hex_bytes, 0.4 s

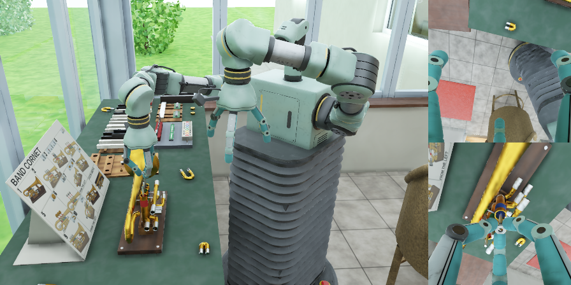R -208 541 947, 0 100 0, 100 0 6, 10, tips 0 -11 146, 12 7 146, -13 7 146. L 52 374 799, 0 100 0, -73 0 69, 142, tips 0 82 147, 71 -41 147, -71 -41 147. Base. Camera 735, 0 43 90, 100 0 0

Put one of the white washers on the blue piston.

7FD802825800800800FFF800800800800800800800800800800800800800800800000800800800800800800800800800800800800
